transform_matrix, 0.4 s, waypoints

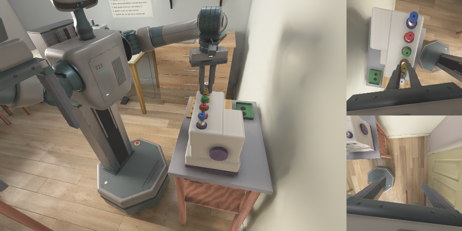R 405 -447 472, 0 0 -100, 0 -100 0, 128. L 548 77 302, 0 0 -100, -85 -52 0, 23. Base. Camera 710 -507 693, -37 66 -66, 90 43 -7
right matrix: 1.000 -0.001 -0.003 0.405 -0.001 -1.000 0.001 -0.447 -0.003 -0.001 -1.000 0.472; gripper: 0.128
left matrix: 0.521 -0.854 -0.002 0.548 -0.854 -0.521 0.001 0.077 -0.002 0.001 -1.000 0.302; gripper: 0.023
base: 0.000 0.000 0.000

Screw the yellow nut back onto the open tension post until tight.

right matrix: 1.000 -0.001 -0.002 0.405 -0.001 -1.000 0.001 -0.447 -0.002 -0.001 -1.000 0.472
left matrix: 0.540 -0.841 -0.003 0.548 -0.841 -0.540 0.002 0.077 -0.003 0.002 -1.000 0.302; gripper: 0.038
